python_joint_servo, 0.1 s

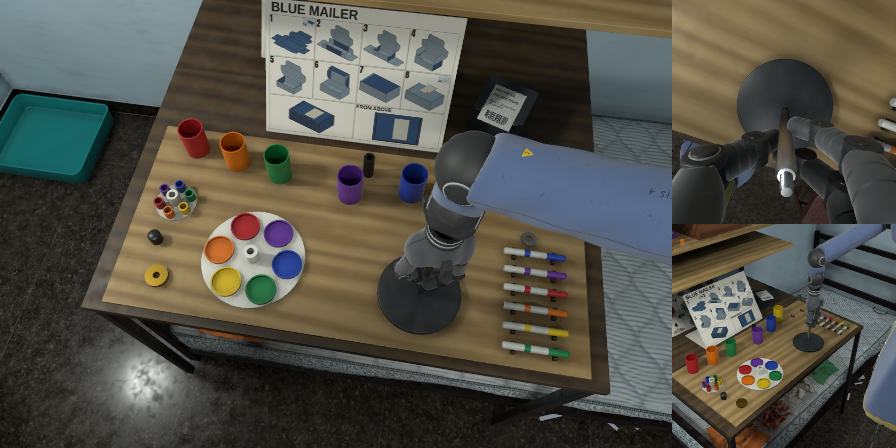R joints 110 58 -125 124 -69 -1 -125, 599 -363 913, 0 0 -100, 13 -99 0, 0, tips 0 -13 176, 15 13 178, -15 -1 173. Torso joints 730. Base. Camera 268 -207 1797, 44 1 -90, 0 -100 -1
arm.servo_j([1.923, 1.010, -2.188, 2.160, -1.211, -0.018, -2.184])
arm.gripper.move(0.000)
arm.move_thumb(0.000, -0.013, 0.176)
arm.move_index(0.015, 0.013, 0.178)
arm.move_middle(-0.015, -0.001, 0.173)
torso.move(0.730)
base.move(0.000, 0.000, 0.000)

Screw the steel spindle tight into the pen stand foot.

arm.servo_j([1.917, 1.013, -2.177, 2.159, -1.216, -0.017, -1.907])
arm.move_thumb(0.000, 0.006, 0.167)
arm.move_index(0.015, -0.006, 0.170)
arm.move_middle(-0.015, -0.006, 0.170)
